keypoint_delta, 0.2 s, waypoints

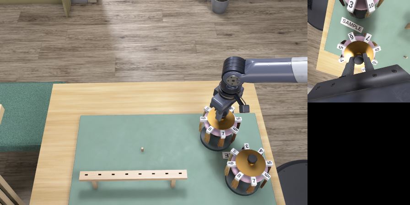R 238 972 679, 0 100 1, -74 0 -68, 28. Base. Camera 1144, 0 80 60, 100 0 0

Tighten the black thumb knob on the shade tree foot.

R499502500494501493508501506 B500500500
